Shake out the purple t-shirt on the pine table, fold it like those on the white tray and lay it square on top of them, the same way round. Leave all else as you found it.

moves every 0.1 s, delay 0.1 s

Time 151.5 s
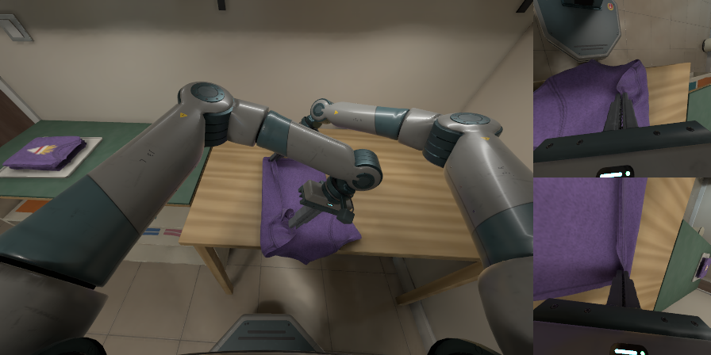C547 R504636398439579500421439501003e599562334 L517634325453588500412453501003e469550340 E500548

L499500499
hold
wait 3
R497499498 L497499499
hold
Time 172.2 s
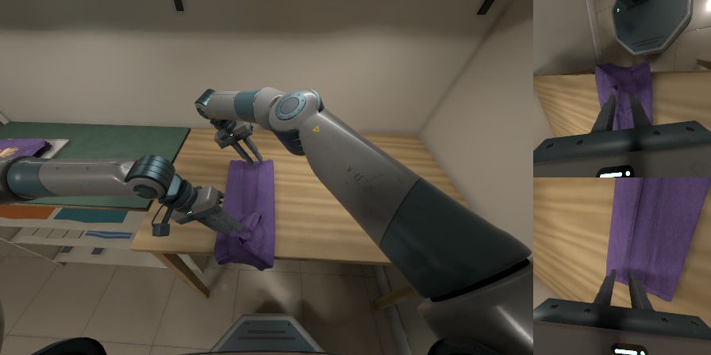C547 R489631393547588499412547501030e517550335 L474629318551586500414551501030e357565305 E500548

R498487499502504507504 L485488500501502501504
R504487499502507506500 L486488502502505502500e491485491
R507488499502509506500e521494507 L486488504503507503500
R510488499502511507500e526493508 L486488507504510504500
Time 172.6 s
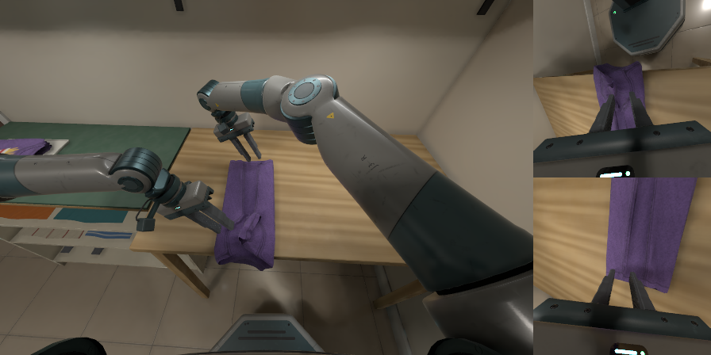C547 R488627393540592499409540508034e523546337 L469625319549587499413549506034e354561302 E500548

R512489499503512508504 L487488509505512505504
R514489500503513509500 L488488510506514506500
R515489500503513509500 L488487511507516506500
R516490500503514509500 L489488512508517506500
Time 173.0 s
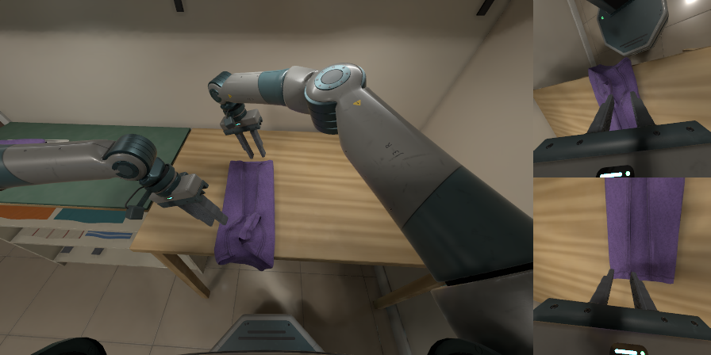C547 R492624393531595497407531522038e535541340 L464622323544590498412543522038e353557302 E500548

R517490500504514509503 L490488513508518506503
R517491500504514510500 L491490514508518507500
R517491500504514510500 L493490515508517507500
R516492500503515510500 L495492514508516507500
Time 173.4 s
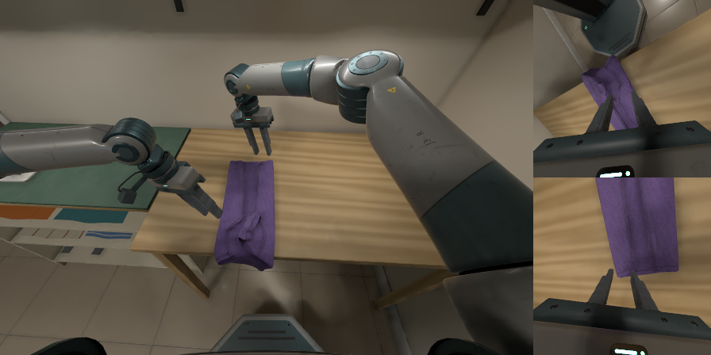C547 R497622394520598498410519538041e549537342 L461618328537593498417534544041e355553304 E500548

R514493500503515510500 L497493514508516506500
R512494499503514510500 L498495514507515505500
R511494499503514509500 L499496515505515504500
R510495499502514508500 L500497516504515504500
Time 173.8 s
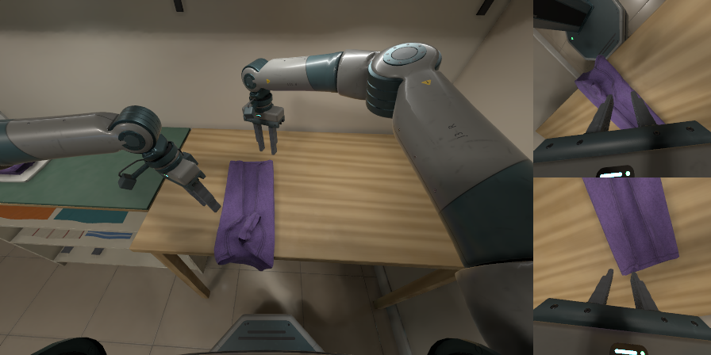C547 R501620394509600499416508554041e561535342 L459617333531595499424525561041e358551308 E500548

R509496499501515506500 L501497518504516503500
R508497498500516504500 L502497520504516503500
R506497498500517503500 L502497521504517503500
R507496498499518503500 L502497523504517503500e514495514
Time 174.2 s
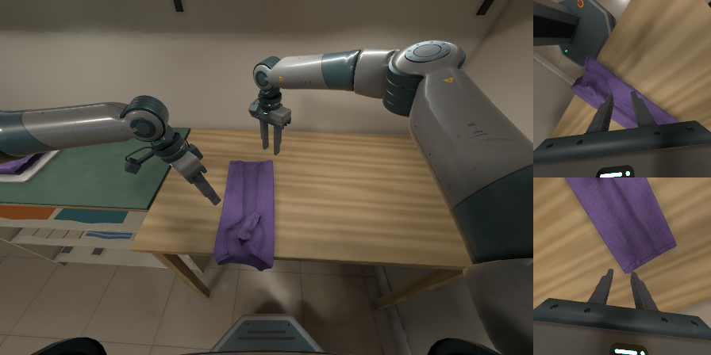C547 R504619394503600499427503568041e567534342 L460616339528596498437520575041e361550312 E500548

R507496498499519504500 L502497524505517503500e516495515
R507497497499519504500 L503497525505517503500e516496515
R507497497499520504500 L503497525505517503500e517496515
R506498497499519504500e510498498 L503498525505517504500
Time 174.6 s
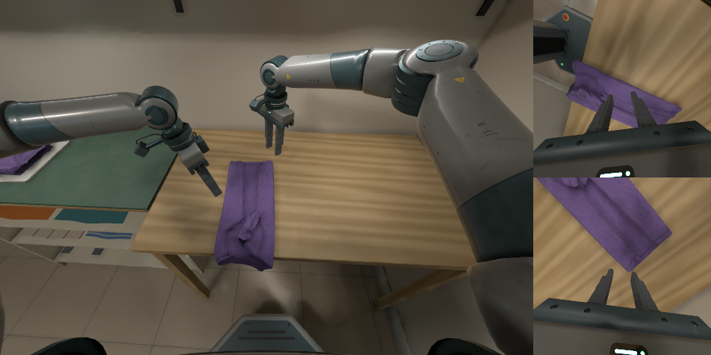C547 R506619393498600498444501583041e572534341 L460616348524597497453514587041e366549316 E500548

R506497497499519504500e512498497 L502498525505517504500
R506497497499519504500 L503497526504517503500
R506498496499519504500 L503498525504516503500
R505498497499519503500 L503498524504515503500
